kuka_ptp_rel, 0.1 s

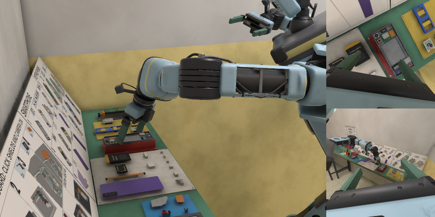R joints 114 120 -61 140 -4 39 -84, 322 -291 362, 54 84 -7, 79 -48 37, 110. L joints 129 34 -107 92 -101 61 51, 639 165 65, 42 -8 -91, -20 -98 0, 108. Torso joints 380. Base. Camera 195 1258 501, 28 -92 -29, -96 -28 -4

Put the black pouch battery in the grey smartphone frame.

L: PTP_REL {A1 -0.58, A2 1.47, A3 0.66, A4 -0.71, A5 2.00, A6 -1.19, A7 -6.71}
L: GRIP(108.6)
